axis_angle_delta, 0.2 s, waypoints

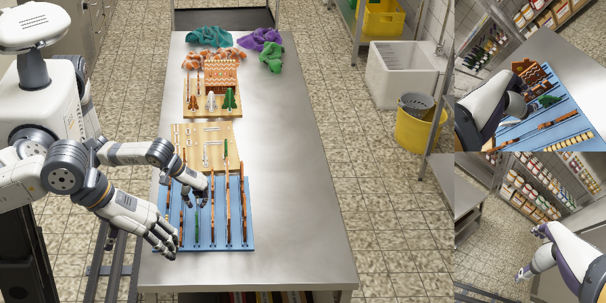R 365 -507 1430, 0 0 -100, 100 0 0, 96, tips 15 -12 123, 21 106 124, 4 106 125, -13 107 122, -28 104 102. L 437 108 987, 0 0 -100, -100 -1 0, 10, tips 15 -29 124, 15 -64 126, 6 -44 74, -10 -40 66, -22 -39 59. Base. Camera 511 -1254 2189, 1 81 -59, 100 -1 1

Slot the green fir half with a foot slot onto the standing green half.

right position: 0.0 0.0 0.0
left position: 0.1 0.0 0.0; gripper: 1.1; thumb: 0.0 0.1 0.1; index: 0.0 0.0 0.0; middle: 0.0 0.0 0.0; ring: 0.0 0.0 0.0; little: 0.0 0.0 0.0
base: 0.0 0.0 0.0
